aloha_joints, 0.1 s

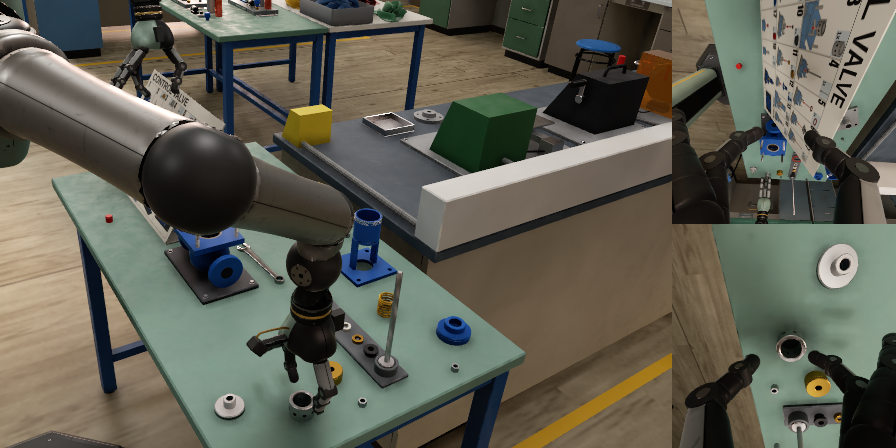R joints 89 75 -122 106 -59 -9 29, 397 -448 63, 0 0 -100, 0 100 0, 55, tips 0 -37 145, 23 102 129, 0 36 146, -23 103 129. L joints 130 64 -129 116 -69 23 -38, 461 301 302, 0 -26 -97, 100 0 0, 47, tips 0 33 145, 23 -103 129, 0 -32 147, -23 -103 129. Torso joints 785. Base. Camera -8 -1040 778, 51 70 -50, 83 -56 7
[2.269, 1.120, -2.246, 2.033, -1.204, 0.404, -0.671, 0.37, 0.000, 0.033, 0.145, 0.023, -0.103, 0.129, 0.000, -0.032, 0.147, -0.023, -0.103, 0.129, 1.561, 1.309, -2.123, 1.851, -1.029, -0.155, 0.505, 0.44, 0.000, -0.037, 0.145, 0.023, 0.102, 0.129, 0.000, 0.036, 0.146, -0.023, 0.103, 0.129, 0.785, 0.000, 0.000, 0.000]

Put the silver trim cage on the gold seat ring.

[2.268, 1.119, -2.246, 2.031, -1.204, 0.404, -0.671, 0.38, 0.000, 0.033, 0.145, 0.023, -0.102, 0.129, 0.000, -0.032, 0.146, -0.023, -0.102, 0.129, 1.530, 1.275, -2.126, 1.839, -1.003, -0.166, 0.526, 0.44, 0.000, -0.038, 0.145, 0.023, 0.102, 0.129, 0.000, 0.036, 0.147, -0.023, 0.103, 0.129, 0.785, 0.000, 0.000, 0.000]
